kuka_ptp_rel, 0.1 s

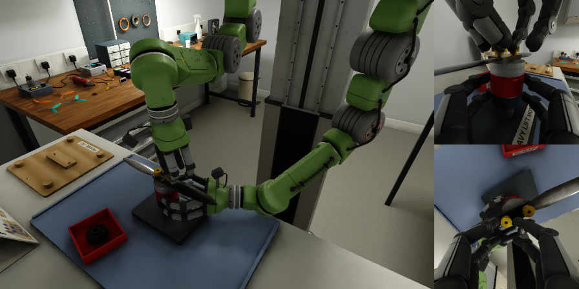R joints -10 -25 86 45 128 142 -109, 454 -123 163, -7 4 -100, -43 -90 0, 22, tips 18 -19 147, 18 19 147, -18 18 146, -18 -18 146. L joints -27 2 -12 79 130 -44 -23, 466 -146 85, 51 -86 0, -86 -51 0, 49, tips 18 32 146, 18 -33 146, -18 -34 146, -18 33 146. Torso joints 831. Base. Camera 784 212 549, -69 -46 -56, -56 83 0

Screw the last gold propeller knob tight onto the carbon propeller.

R: PTP_REL {A1 -0.06, A2 0.10, A3 -0.25, A4 0.02, A5 -0.60, A6 0.06, A7 -7.09}
R: GRIP(22.3)
L: PTP_REL {A1 0.00, A2 0.06, A3 -0.04, A4 -0.14, A5 0.14, A6 -0.06, A7 -0.14}
L: GRIP(34.4)
